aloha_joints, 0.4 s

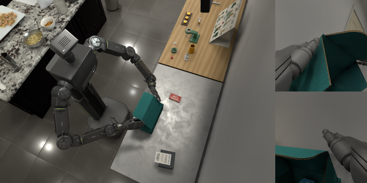R joints 31 58 -60 108 3 -4 103, 513 -121 227, 19 79 -58, 94 3 35, 25, tips 46 87 62, 22 120 81, 4 129 86, -15 120 84, -33 101 74. L joints 40 32 -75 52 16 58 98, 543 93 158, -7 -98 -16, -86 15 -49, 22, tips 46 -87 62, 23 -116 86, 3 -128 86, -15 -121 82, -34 -102 73. Torso joints 914. Base. Camera 801 -444 1549, -24 36 -90, 91 40 -9
[0.704, 0.555, -1.312, 0.903, 0.272, 1.013, 1.711, 0.28, 0.046, -0.087, 0.062, 0.023, -0.116, 0.086, 0.003, -0.128, 0.086, -0.015, -0.121, 0.082, -0.034, -0.102, 0.073, 0.543, 1.010, -1.047, 1.891, 0.052, -0.074, 1.803, 0.31, 0.046, 0.087, 0.062, 0.022, 0.120, 0.081, 0.004, 0.129, 0.086, -0.015, 0.120, 0.084, -0.033, 0.101, 0.074, 0.914, 0.000, 0.000, 0.000]

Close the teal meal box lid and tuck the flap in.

[0.707, 0.552, -1.317, 0.891, 0.269, 1.019, 1.713, 0.27, 0.047, -0.087, 0.062, 0.021, -0.115, 0.087, 0.003, -0.129, 0.085, -0.015, -0.121, 0.082, -0.034, -0.104, 0.070, 0.783, 0.865, -1.304, 2.228, -0.073, -0.976, 1.362, 0.32, 0.046, 0.087, 0.063, 0.022, 0.120, 0.082, 0.004, 0.130, 0.084, -0.015, 0.122, 0.081, -0.033, 0.102, 0.072, 0.915, 0.000, 0.000, 0.000]
